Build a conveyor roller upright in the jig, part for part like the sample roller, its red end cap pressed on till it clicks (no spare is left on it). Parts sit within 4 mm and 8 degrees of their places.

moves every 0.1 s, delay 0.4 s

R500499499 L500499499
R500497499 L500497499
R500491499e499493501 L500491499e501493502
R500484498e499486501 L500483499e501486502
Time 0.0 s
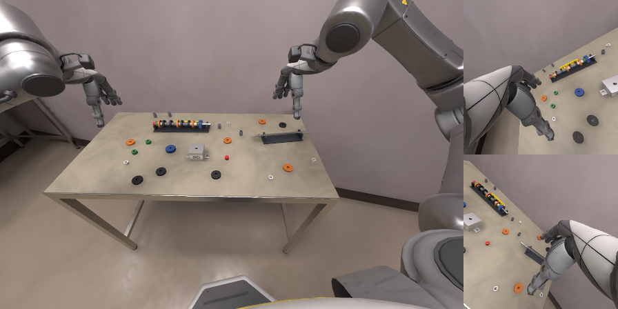C546 R542562361500600500481500598104t509490633i525612635m507613635r489613631e625544317 L409566358500600500519500402104t509510633i525388635m507387635r489387631e357548271

R501477498e498481502 L500477498e501481502
R500475499e498479502 L501476498e501479502
R500478499e498481502 L501478499e501481502
R500481499e499483501 L500480499e501482503
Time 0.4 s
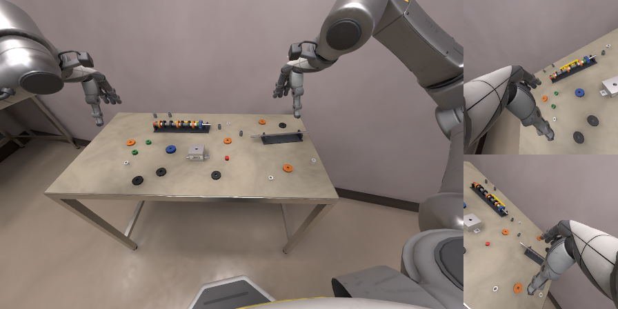C546 R541561361500600500481500598104t509490633i525612635m507613635r489613631e624544316 L409565358500600500519500402104t509510633i525388635m507387635r489387631e357548271

R500479499e499481501 L500479499e501481502
R500480499e499482501 L500481499e501482502
R500481499e499483501 L500481499e500483502
R500480499e499482501 L500480499e501482502
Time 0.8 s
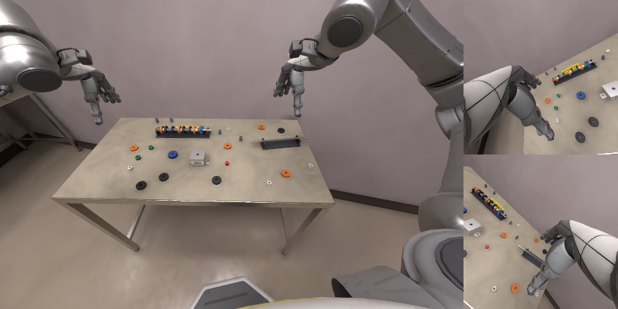C546 R542560361500600500481500598104t509490633i525612635m507613635r489613631e624544317 L409564358500600500519500402104t509510633i525388635m507387635r489387631e358548272

R500482499e499484501 L500483499e500485502
R500484499e499485501 L500484498e500485501
R500487499e501487500 L500487499e500486501
Re500493500 L500494499e499493502
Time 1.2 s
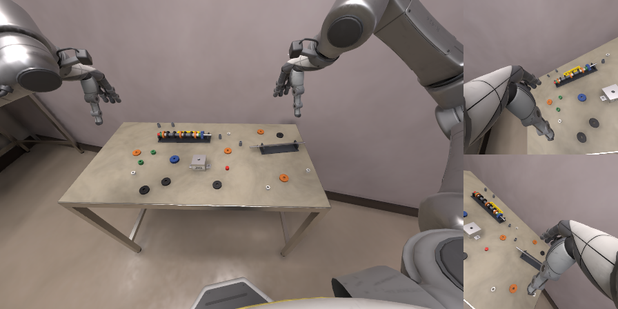C546 R542560361500600500481500598104t509490633i525612635m507613635r489613631e624543317 L409564358500600500519500402104t509510633i525388635m507387635r489387631e358546272

hold
hold
L500498499
hold
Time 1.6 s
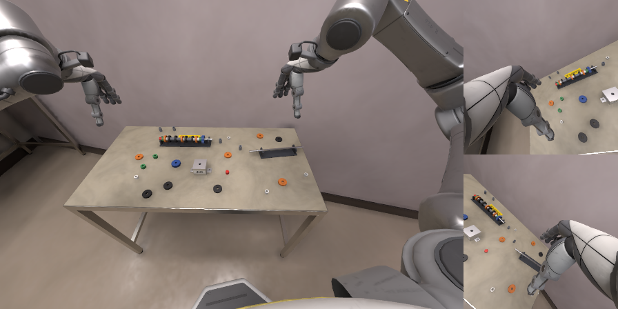C546 R541561362500600500481500598104t509490633i525612635m507613635r489613631e624544317 L409565358500600500519500402104t509510633i525388635m507387635r489387631e357548271

B500501499
B503507495
B509519486
B515532477
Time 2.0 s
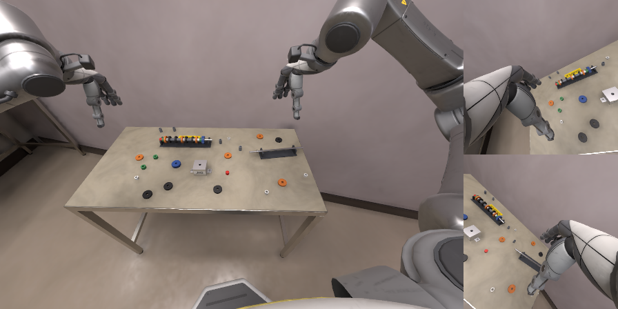C546 R542562362500600500481500598104t509490633i525612635m507613635r489613631e625544316 L409566358500600500519500402104t509510633i525388635m507387635r489387631e357548271

B519542470
B523549465
B525553462
B524551462
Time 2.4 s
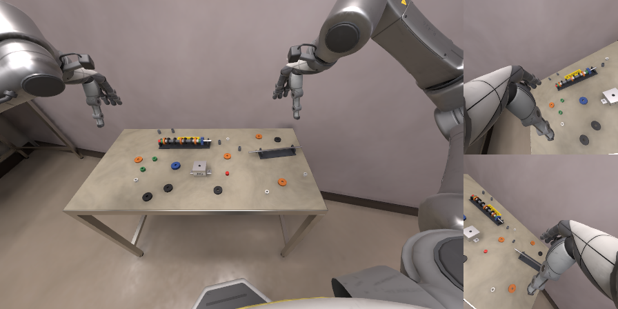C546 R541562362500600500481500598104t509490633i525612635m507613635r489613631e623544318 L409565358499600500519500402104t509510633i525388635m507387635r489387631e357548270

B521546465
B518539472
B513528480
B506514489
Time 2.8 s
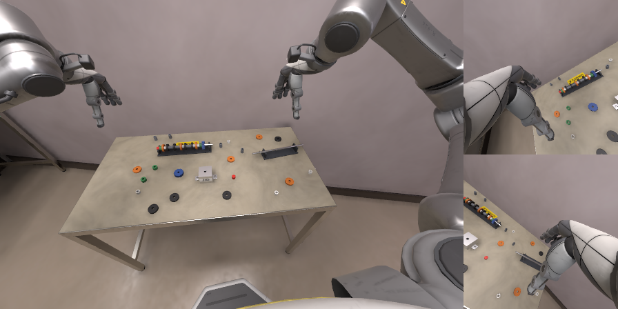C546 R542562362500600500481500598104t509490633i525612635m507613635r489613631e627544318 L409566358500600500519500402104t509510633i525388635m507387635r489387631e360548268

hold
R506499497
hold
hold
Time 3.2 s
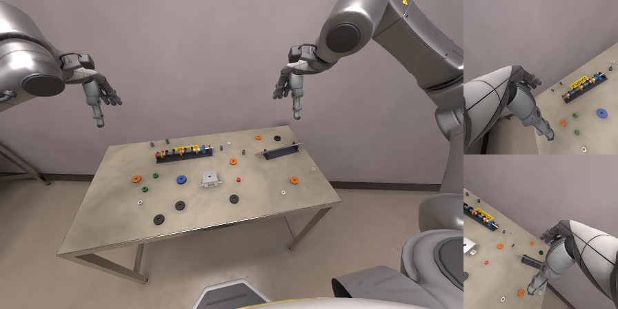C546 R542561361501600500481500598104t509490633i525612635m507613635r489613631e627544316 L410566358501600500519500402104t509510633i525388635m507387635r489387631e360547270

hold
hold
hold
hold
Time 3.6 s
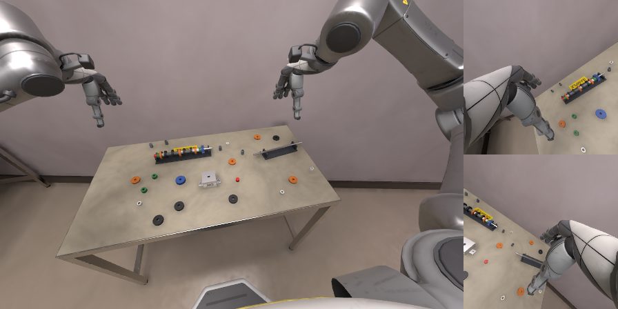C546 R541561361500600500481500598104t509490633i525612635m507613635r489613631e624544317 L409565358500600500519500402104t509510633i525388635m507387635r489387631e357548271

hold
hold
Ri499500500m500498500
Ri497500500m499479498r499489501
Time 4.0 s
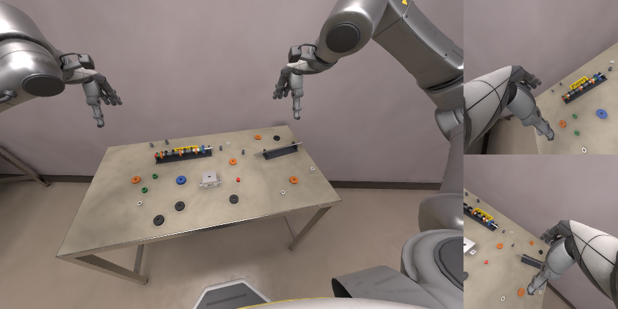C546 R542562361500600500481500598104t509490633i525612635m507613635r489613631e625544316 L409566358500600500519500402104t509510633i525388635m507387635r489387631e358548271

Ri494500500m498453484r499455493
Ri493500500m500441458r500437468
Rm501457454r501446443
Ri497500500m502482466r502474449
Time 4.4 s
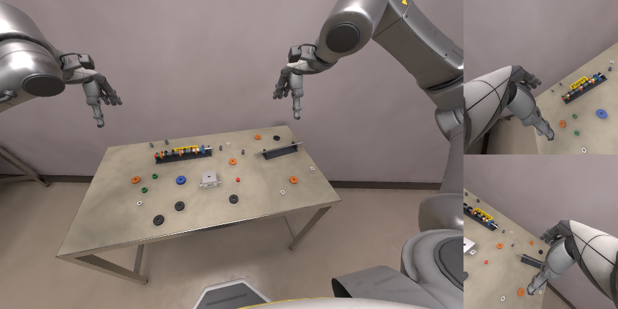C546 R542562361500600500481500598104t509490633i524612635m507611635r489613631e625544316 L409566358500600500519500402104t509510633i525388635m507387635r489387631e357548271

Rm501496486
Rm500499493r500500492
Rm500500495r500501498
Li499500500m500502500
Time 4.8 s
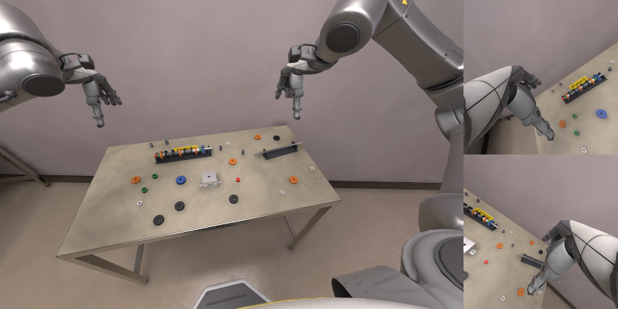C546 R542561361500600500481500598074t509490633i517611635m506548592r489544588e625544316 L409566358500600500519500402104t509510633i525388635m507387635r489387631e357548271

Li497500500m499521498r499511501
Li494500500m498547484r499545493
Li493500500m500559458r500563468
Lm501542454r501555443
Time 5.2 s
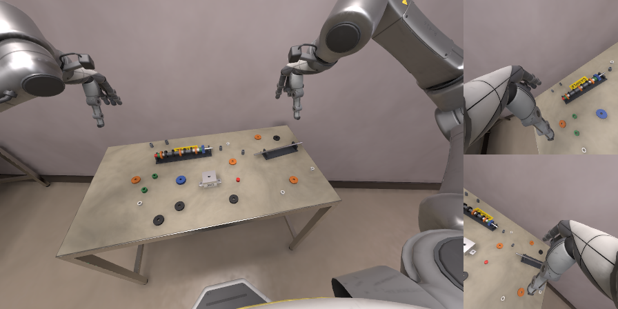C546 R542561361500600500481500598073t509490633i516612634m506547581r489544572e625544316 L409566358500600500519500402104t509510633i525388635m507387635r489387631e357548271

Li497500500m502518466r502526449
Lm501504486
Lm500502493r500500492
Lm500500495r500499498
